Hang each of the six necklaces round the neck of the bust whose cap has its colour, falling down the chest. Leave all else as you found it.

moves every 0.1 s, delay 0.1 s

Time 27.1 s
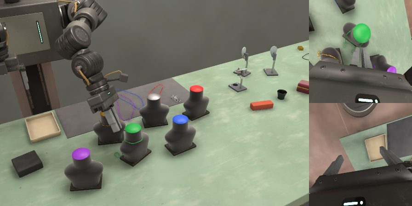C532 R367637494500600500592500539110e313531508 L467647446535588468475476406009e441579529

hold
L500498500
L500494501
L501486504500497501500
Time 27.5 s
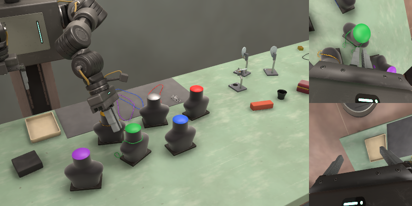C532 R367637494500600500592500539110e313531508 L467646446535588468475476406009e441579529

L502479510501493503505
L505479525502483506500
L509483540502473508503
L513490552501464511500e522480517
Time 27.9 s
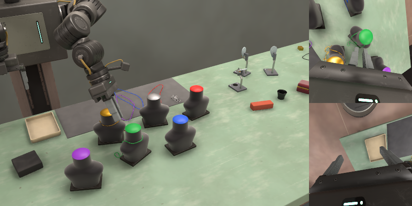C532 R367637494500600500592500539110e313531508 L469639453535590476492477403014e440575530

L514496559500459513500e530476525
L515499564498456514500e539472535
L515500565497456514504e543473543
L515500565495456514500e547475551
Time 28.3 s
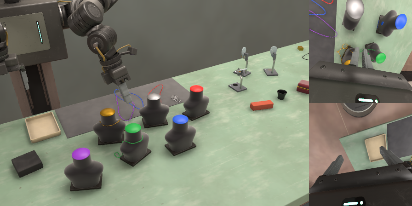C532 R367637494500600500592500539110e313531508 L475637476527596492549479415012e453566540

L514502565493457513500e549480558
L514506565493459511500e550492563
L514511564493461510500e550505564
L513521559495466509500e545516558
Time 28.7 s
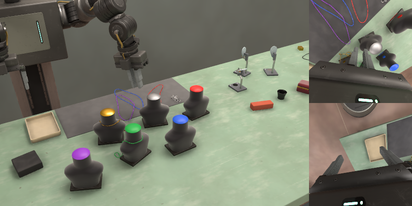C532 R367637494500600500592500539110e313531508 L482638501515599495590485459016e473558562

L512530554497472508503e538522550
L510538546501480507500
L508542539503486507500
L505539529504491506500
